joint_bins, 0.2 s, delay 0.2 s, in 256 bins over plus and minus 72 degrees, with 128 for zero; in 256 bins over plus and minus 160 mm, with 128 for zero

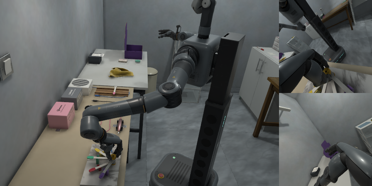R joints -8 17 40 138 -144 58 -109, 506 -375 385, 88 40 -26, 43 -90 10, 96, tips 17 -13 122, 29 106 123, 6 107 125, -18 107 121. L joints -32 74 20 71 107 -104 -140, 177 660 70, 0 0 -100, 26 97 0, 19, tips 18 -28 124, 25 -63 125, 6 -63 123, -13 -42 57. Torso joints 671. Camera -317 1296 818, 45 -76 -46, -85 -53 5

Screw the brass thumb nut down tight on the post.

128 128 128 128 128 128 128 255 128 128 128 128 128 128 128 128 128 128 128 128 127 128 128 128 128 128 128 11 128 128 128 128 128 128 128 128 128 128 128 128 128
